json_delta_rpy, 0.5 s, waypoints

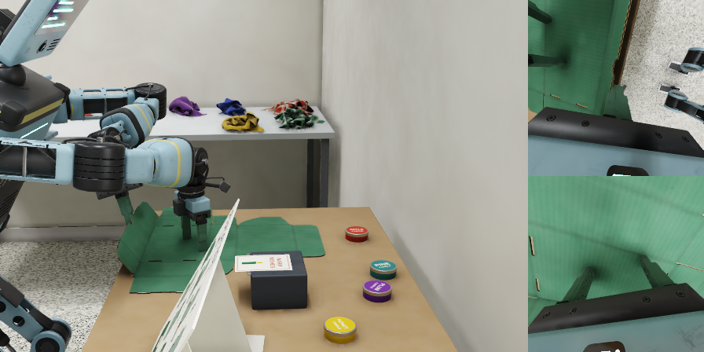R 545 -14 15, 1 1 -100, 51 -86 0, 83. L 373 43 51, 29 -20 -94, -96 -3 -29, 0. Base. Camera 729 -1391 582, -1 96 -28, 100 0 -1

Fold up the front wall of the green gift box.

{"right": {"position": {"x": -2.7, "y": -0.2, "z": -14.0}, "rotation": {"roll": -0.5, "pitch": 0.6, "yaw": 0.1}, "grip": 0.76}, "left": {"position": {"x": 67.0, "y": 3.9, "z": 10.3}, "rotation": {"roll": -14.2, "pitch": 10.0, "yaw": -3.4}}, "base": {"forward": -0.1, "left": 0.0, "turn_left": 0.0}}
